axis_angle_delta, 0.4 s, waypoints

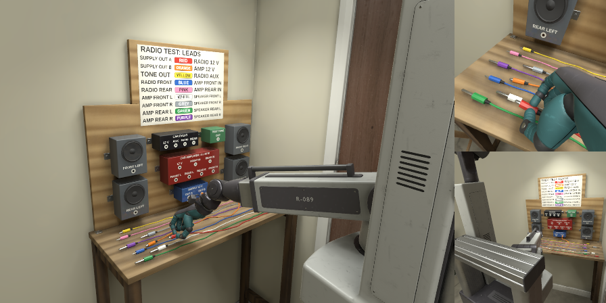R 582 317 893, -15 44 -88, 98 19 -7, 0, tips 18 41 104, 19 59 102, 7 33 70, -8 29 64, -17 31 57. Base. Camera -273 644 1419, 83 -50 -24, -51 -86 2

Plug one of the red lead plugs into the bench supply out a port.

position: 10.4 -0.5 5.4; rotation: -0.16 -0.11 -0.98 25.5; thumb: 0.5 2.6 -2.5; index: 0.6 -2.3 -1.9; middle: 0.0 0.0 0.0; ring: 0.0 0.0 -0.2; little: 0.1 0.0 0.1
